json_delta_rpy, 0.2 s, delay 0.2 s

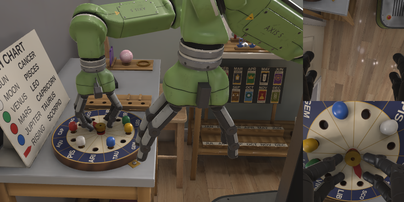R 608 15 47, 0 0 -100, 99 14 0, 33, tips 18 -25 146, 18 24 147, -18 24 146, -18 -24 146. L 453 312 172, 5 -6 -100, -100 2 -6, 126, tips 18 74 147, 18 -74 147, -18 -74 147, -18 74 147. Camera 563 709 474, -12 -87 -47, -99 13 0

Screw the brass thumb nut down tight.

{"right": {"position": {"x": 5.3, "y": 6.4, "z": -0.7}, "rotation": {"roll": 0.4, "pitch": 0.0, "yaw": 24.6}}}
